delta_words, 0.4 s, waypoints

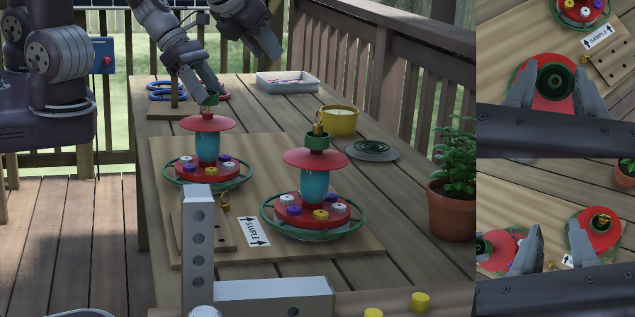R 57 209 1162, 52 72 46, 66 0 -75, 34. L -53 336 1330, 58 72 -38, -54 0 -84, 46. Camera 557, 1 34 94, 100 -2 0

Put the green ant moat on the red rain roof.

R right 0 L down 19 tipaway 0 open 13
